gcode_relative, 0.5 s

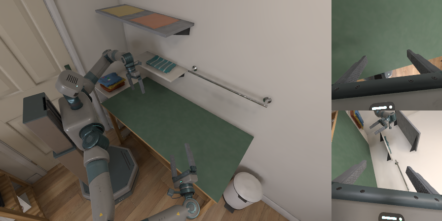R 433 -527 269, 43 90 4, 45 -24 86, 128. L 485 112 227, 7 -25 -97, 27 -93 26, 128. Base. Camera 159 -801 995, 38 57 -73, 84 -54 2

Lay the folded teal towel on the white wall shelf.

T1 G91 G1 X-0.2 Y0.8 Z0.3
T2 G91 G1 X-1.0 Y-1.1 Z-1.2 A0.4 B0.1 C0.0 S127.6
